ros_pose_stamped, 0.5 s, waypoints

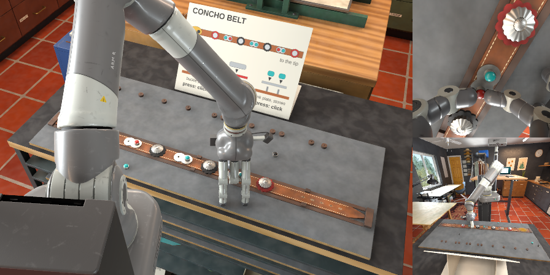R 403 -256 28, -1 0 -100, -100 -9 1, 8, tips 0 -18 157, 30 96 175, 0 14 159, -30 96 176. Base. Camera -344 -231 958, 69 5 -73, 7 -100 1
pose: {position: {x: 0.4028, y: -0.2562, z: 0.0276}, orientation: {x: 0.739, y: -0.674, z: -0.004, w: 0.007}}
gripper: {position: 0.0082}
thumb: {thumb_x: 0.0000, thumb_y: -0.0177, thumb_z: 0.1571}
index: {index_x: 0.0303, index_y: 0.0964, index_z: 0.1752}
middle: {middle_x: 0.0000, middle_y: 0.0138, middle_z: 0.1594}
ring: {ring_x: -0.0303, ring_y: 0.0959, ring_z: 0.1758}
base: {forward: 0.0000, left: 0.0000, turn_left: 0.000}

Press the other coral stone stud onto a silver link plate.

pose: {position: {x: 0.4022, y: -0.2567, z: 0.0277}, orientation: {x: 0.741, y: -0.672, z: 0.004, w: -0.001}}
gripper: {position: 0.0098}
thumb: {thumb_x: 0.0000, thumb_y: -0.0198, thumb_z: 0.1571}
index: {index_x: 0.0303, index_y: 0.0964, index_z: 0.1753}
middle: {middle_x: 0.0000, middle_y: 0.0147, middle_z: 0.1594}
ring: {ring_x: -0.0303, ring_y: 0.0967, ring_z: 0.1758}
